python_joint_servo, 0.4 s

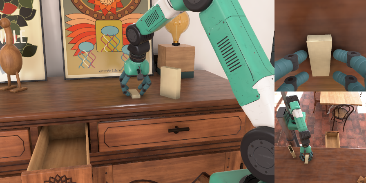R joints 66 28 91 -15 39 -56, 260 -560 1203, 0 -42 -91, 100 0 0, 37, tips 18 -26 147, 18 27 146, -18 27 146, -18 -26 147. Torso joints 925. Camera 450 426 1480, -19 -94 -27, -98 20 0
arm.servo_j([1.156, 0.485, 1.582, -0.269, 0.689, -0.978])
arm.gripper.move(0.037)
arm.move_thumb(0.018, -0.026, 0.147)
arm.move_index(0.018, 0.027, 0.146)
arm.move_middle(-0.018, 0.027, 0.146)
arm.move_ring(-0.018, -0.026, 0.147)
torso.move(0.925)

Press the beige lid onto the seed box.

arm.servo_j([1.156, 0.484, 1.585, -0.268, 0.686, -0.977])
arm.gripper.move(0.012)
arm.move_thumb(0.018, -0.014, 0.143)
arm.move_index(0.018, 0.010, 0.142)
arm.move_middle(-0.018, 0.010, 0.141)
arm.move_ring(-0.018, -0.009, 0.141)
